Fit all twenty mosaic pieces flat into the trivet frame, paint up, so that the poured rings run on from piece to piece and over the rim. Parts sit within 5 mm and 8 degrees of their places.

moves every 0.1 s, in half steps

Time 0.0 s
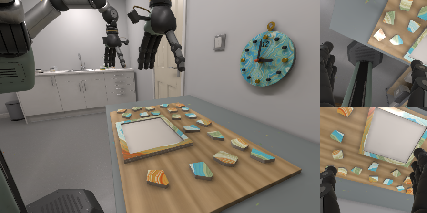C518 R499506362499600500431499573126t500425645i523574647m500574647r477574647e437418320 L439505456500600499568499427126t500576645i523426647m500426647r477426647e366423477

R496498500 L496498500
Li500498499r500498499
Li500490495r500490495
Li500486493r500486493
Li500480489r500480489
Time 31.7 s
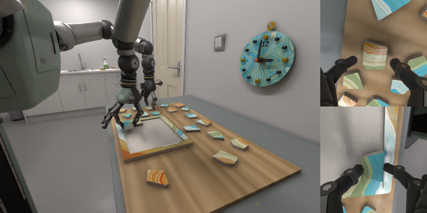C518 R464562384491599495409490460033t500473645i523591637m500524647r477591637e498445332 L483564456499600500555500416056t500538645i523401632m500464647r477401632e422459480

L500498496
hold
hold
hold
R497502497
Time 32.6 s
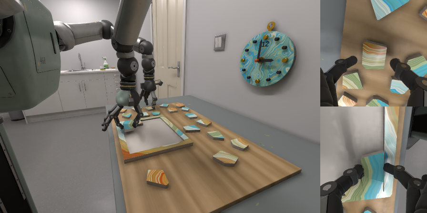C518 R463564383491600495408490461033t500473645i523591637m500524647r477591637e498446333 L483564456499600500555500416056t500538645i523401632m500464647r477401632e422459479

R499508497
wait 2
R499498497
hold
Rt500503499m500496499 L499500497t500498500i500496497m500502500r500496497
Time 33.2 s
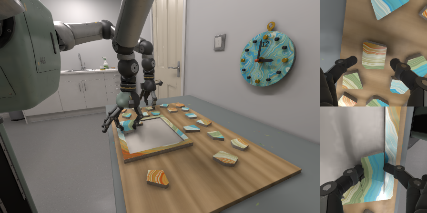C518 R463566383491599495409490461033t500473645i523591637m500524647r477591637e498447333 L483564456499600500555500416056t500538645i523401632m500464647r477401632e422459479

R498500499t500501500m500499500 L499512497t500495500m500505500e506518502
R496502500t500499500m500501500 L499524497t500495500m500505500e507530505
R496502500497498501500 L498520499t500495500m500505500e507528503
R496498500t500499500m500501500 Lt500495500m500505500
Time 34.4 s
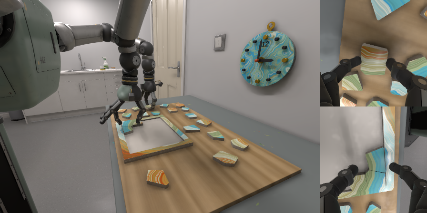C518 R467559383491599495405489470054t500464645i523601630m500535647r477601630e499444329 L483564456499600500554501416041t500530645i523403633m500472647r477403634e422461480

R593488491496568499500e525506452 L495458457504504501500i500506504r500505504e515472484
R611496489497582497500i500501499r500501499e527514452 L492464431505506504500e532466474
R619498490495588496500e525520456 L490476404507508505500e550472464
R620498488495590496500e523524464 L488490386507508503500e567482455
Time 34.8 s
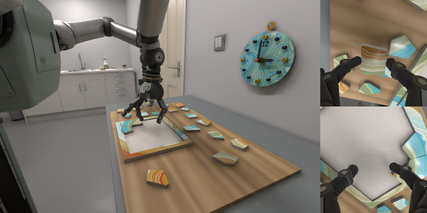C518 R490557382490599497404491528054t500463645i523602629m500535647r477602629e504446319 L482557442497600504551505414041t500530645i523409638m500472647r477408637e428455475

R619500490496590494500e520526471 L485496377507510503500e577488444
R619498490497590492500e516526480 L484498374507510505500e584490432
R618500489497588490500e512528490 L485500377507510505500e583486416
R618502489497586490500e511530498 L485498377507510505500e581482405
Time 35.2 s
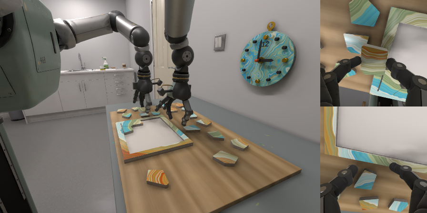C518 R517557381494600500443497582054t500463645i523602629m500535647r477602629e508452313 L479557415495599510544511411041t500530645i523409638m500472647r477408638e445452460

R600504491497576490500e507530509 L488496382507510505500e575488400
R581506495497562490500e505528515 L485500387507510505500e564476390
R548508497498538493500e503522514 L489508412505508504500e547482406
R524504499500520496500e501512509 L491512439
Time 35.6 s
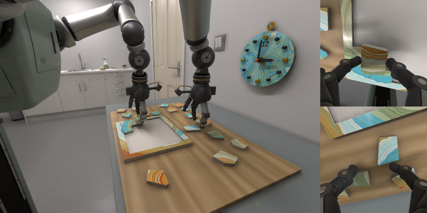C518 R535559380499600500486500599054t500463645i523602629m500535647r477602629e509457315 L477558392493598516537517409041t500530645i523409638m500472647r477408638e459447438

R506502500501508498500 L495520468500502500500
L497526490
L498522499
L498516499
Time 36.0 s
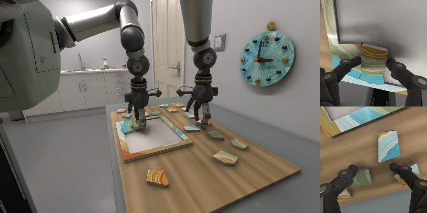C518 R536560380500600500489500599054t500463645i523602629m500535647r477602629e510458315 L477563388493598516536518409041t500530645i523409638m500472647r477408638e462451434

L498508499
hold
R498498499
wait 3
R497498501 L497498501
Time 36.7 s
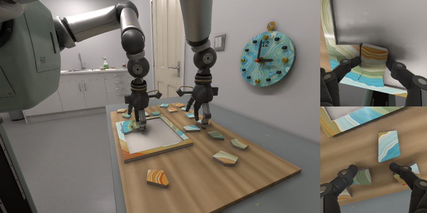C518 R536560380500600500489500599054t500463645i523602629m500535647r477602629e510457315 L477564388493598516536517409041t500530645i523409638m500472647r477408638e463452434

hold
R496498500
L497500501
hold
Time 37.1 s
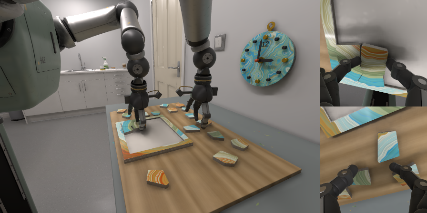C518 R536560380500600500489500599054t500463645i523602629m500535647r477602629e509457315 L477564388493598516536517409041t500530645i523409638m500472647r477408638e463452434

hold
L496500500t500498500m500503500
L493504502499500502500t500501500m500501500
Lm500499500
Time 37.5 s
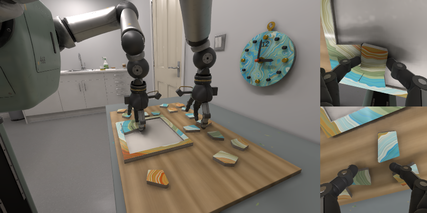C518 R536560380500600500489500599054t500463645i523602629m500535647r477602629e510457315 L476565388492598516536517408042t500531645i523409638m500471647r477408638e463452434

L497500501t500501500
R497498501 L496498505t500501500m500499500
R494498504500498500500 L493498508t500503500i500496498m500497500r500497497
R484498513500496500500 L495498509t500507500i500494496m500493500r500494496
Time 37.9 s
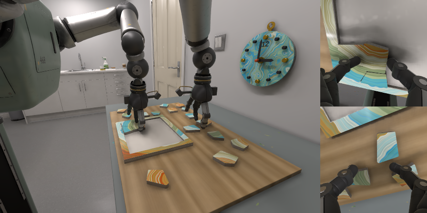C518 R535559381500600500488500599054t500463645i523602629m500535647r477602629e509457316 L475565389492598516536517408046t500533645i523406636m500469647r477407637e462452435

R479500520500494500500 L495498507t500507500i500493495m500493500r500492494
R475504525500492500500 L496498505t500506500i500494495r500493494
R473510526500492500500 L497496503t500503500i500495496r500496496
R478516519500494500500 L501490509500498500500t500501500r500497497
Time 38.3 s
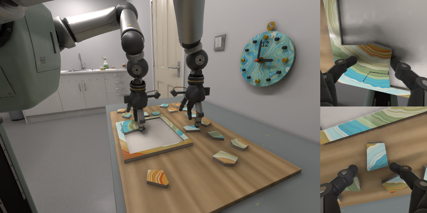C518 R530561386500600500483500598054t500463645i523602629m500535647r477602629e508458320 L475564391492598516536517409058t500539645i523400631m500464647r477400631e462452436

R485520511500496500500 L505482519501494498500i500497497
R492518505 L517474545499486497500i500498498
R497512501 L526468572498478495500
L536472595498472495500i500497498
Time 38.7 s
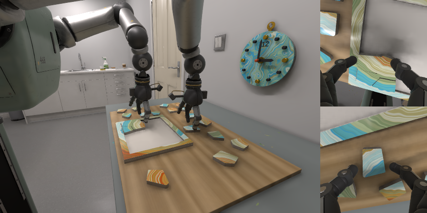C518 R529565387500600500481500598054t500463645i523602629m500535647r477602629e508461322 L480558403493599514548515414058t500539645i523399631m500463647r477398630e456449445

R498500499 L541478610498470495500
L544488615496468494500i500499499e446500567
L544496615497466492500e450504558
L542498613497468492500
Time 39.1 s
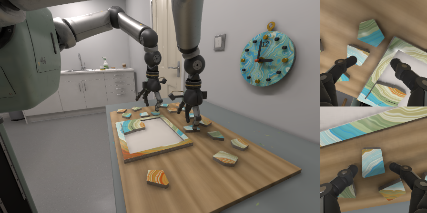C518 R529565388500600500481500598054t500463645i523602629m500535647r477602629e508461322 L489557428494599509568510427058t500539645i523397629m500463647r477398629e444448460

L544498615496468494500
L545498618494466493500
L544500615494466493500
L542506608496470494500e488538525
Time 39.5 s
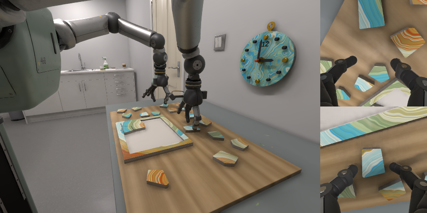C518 R529565388500600500481500598054t500463645i523602629m500535647r477602629e508461321 L499557453497600502584504446058t500539645i523398629m500463647r477398629e436452469

L539514599496472494500
L528524577497478497500
L518528548499486497500
L508524523
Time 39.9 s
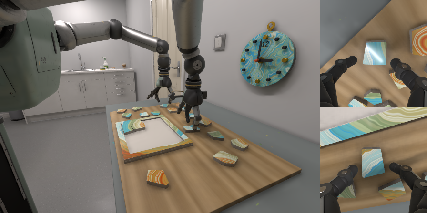C518 R529565388500600500481500598054t500463645i523602629m500535647r477602629e508461321 L505563469499600499591501459058t500539645i523398629m500463647r477398629e437460471

R497498497 L502514505501498498500
L499506497
hold
hold
hold
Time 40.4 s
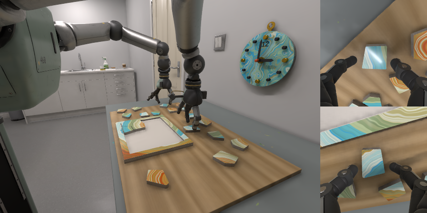C518 R529565388500600500481500598054t500463645i523602629m500535647r477602629e508461321 L505564469499600500591501459058t500539645i523398629m500463647r477398629e437461471

hold
hold
R500498496 L500496496
hold
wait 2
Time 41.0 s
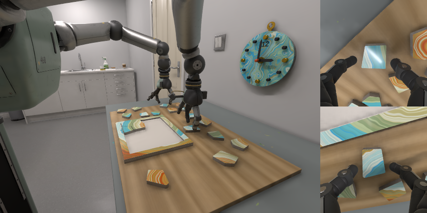C518 R529565387500600500481500598054t500463645i523602629m500535647r477602629e509461321 L505564469499600500591501459058t500539645i523398629m500463647r477398629e437461471

L500512496t500496500m500504500e506522500
L500524494t500495500m500505500e511534500
L500520496t500495500m500505500e509526499
L501506498t500495500m500505500
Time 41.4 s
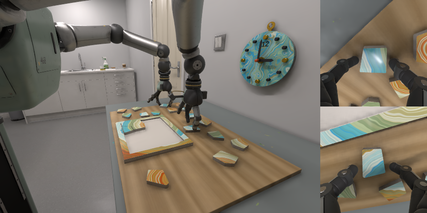C518 R529565388500600500481500598054t500463645i523602629m500535647r477602629e509461321 L505568468499600500591501459050t500535645i523398629m500467647r477398629e438466472

Lt500495500m500505500
Lt500494500m500505500
Lt500494500m500506500
L499496497t500499499m500502499
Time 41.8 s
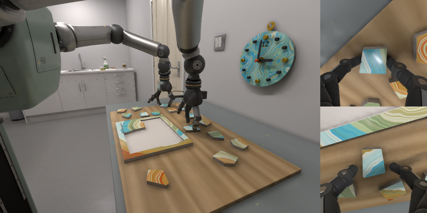C518 R529565387500600500481500598054t500463645i523602629m500535647r477602629e509461321 L505568468499600500591501459041t500531645i523398629m500471647r477398629e438466472

L499488497t500497499i500502502m500506498r500502502
L498476495i500504504r500504504
L495460490500498500500t500496499i500505504m500506499r500505504
L491452479500494500500r500506505
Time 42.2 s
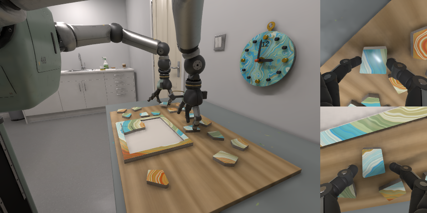C518 R529565388500600500481500598054t500463645i523602629m500535647r477602629e509461321 L505564468499600499591501460041t500531645i523401633m500472646r477401632e437464472

L483454450499486502500i500503503e495472496
L470466422499480504500i500505503r500505503e498476495
L463480396499472504500r500503502e499488497
L457492383499468504500i500503502r500503502
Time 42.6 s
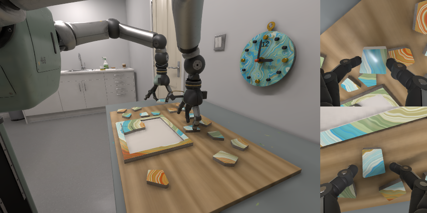C518 R529565387500600500481500598054t500463645i523602629m500535647r477602629e509461321 L500557452498600499596502474041t500531645i523407637m500472647r477407637e435459472

L453498377499468504500i500502502
L455498378499468504500e524498481
L454498375498466506500e535494471
L454498375498466506500
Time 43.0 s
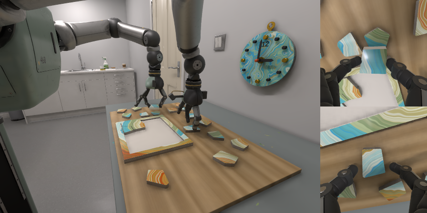C518 R529565387500600500481500598054t500463645i523602629m500535647r477602629e509461321 L490557426496600497600504498041t500531645i523409638m500472647r477409638e439458469

L455498378499466504500i500499499e544494457
L454498375498466506500e548482448
L453498377500466506500
L455498378500466504500i500501500
